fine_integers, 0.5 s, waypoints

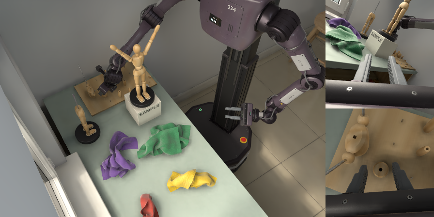R 498 -449 804, 8 -49 -87, -99 -17 0, 45. L 193 149 841, 64 -76 12, -72 -54 43, 30. Base. Camera 1089 562 2207, -42 -40 -82, -68 73 -2
49819,-44897,80422,21012,-17763,5578,4518,19264,14949,84124,16013,-3489,14552,2994,0,0,0

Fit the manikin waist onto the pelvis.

49801,-44918,76970,21038,-17768,5611,4518,19248,14951,84133,16013,-3485,14545,2993,7,-3,-1
